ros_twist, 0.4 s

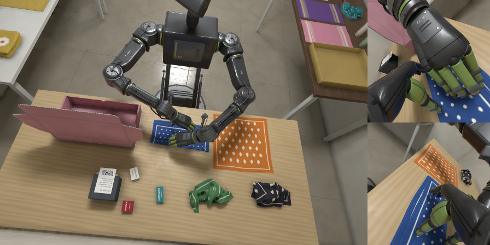R 458 14 46, 1 1 -100, 3 100 1, 96, tips 15 -12 123, 21 106 124, 4 106 126, -13 107 121, -28 105 102. L 554 16 46, 0 -2 -100, 3 100 -2, 96, tips 15 12 123, 21 -106 124, 4 -107 126, -13 -107 122, -28 -105 102. Base. Camera 931 -47 1082, -43 6 -90, -7 99 10

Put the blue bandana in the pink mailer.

right_twist: {linear: {x: 0.001, y: -0.004, z: -0.028}, angular: {x: 0.00, y: 0.00, z: 0.00}}
right_gripper: {position: 0.096}
right_thumb: {thumb_x: 0.000, thumb_y: 0.000, thumb_z: 0.000}
right_index: {index_x: 0.000, index_y: 0.000, index_z: 0.000}
right_middle: {middle_x: 0.000, middle_y: 0.000, middle_z: 0.000}
right_ring: {ring_x: 0.000, ring_y: 0.000, ring_z: 0.000}
right_little: {little_x: 0.000, little_y: 0.000, little_z: 0.000}
left_twist: {linear: {x: 0.001, y: -0.008, z: -0.026}, angular: {x: 0.00, y: 0.00, z: 0.00}}
left_gripper: {position: 0.096}
left_thumb: {thumb_x: 0.000, thumb_y: 0.000, thumb_z: 0.000}
left_index: {index_x: 0.000, index_y: 0.000, index_z: 0.000}
left_middle: {middle_x: 0.000, middle_y: 0.000, middle_z: 0.000}
left_ring: {ring_x: 0.000, ring_y: 0.000, ring_z: 0.000}
left_little: {little_x: 0.000, little_y: 0.000, little_z: 0.000}
cmd_vel: {linear: {x: 0.000, y: 0.000}, angular: {z: 0.000}}
